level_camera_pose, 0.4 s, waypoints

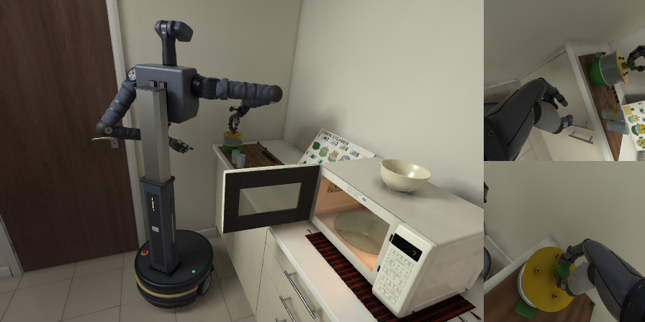R -24 532 1687, 0 100 -1, -60 1 80, 22, tips 14 27 124, 24 63 125, 6 65 125, -10 42 56, -22 42 51. L -301 640 1564, 91 18 -37, -22 -53 -82, 10, tips 15 -30 124, 15 -64 125, 6 -44 74, -10 -40 66, -22 -39 59. Base. Camera 701, 3 41 91, 100 -6 0
R494633672500600499440501580022t500500500i500500500m500500500r500500500l500500500 L425660641591518463478447418010t500500500i500500500m500500500r500500500l500500500 B500500500

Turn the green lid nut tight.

R494634671500600499486501599007t505535486i497483494m499482492 Lt500501501m500500501r500500499l500501500
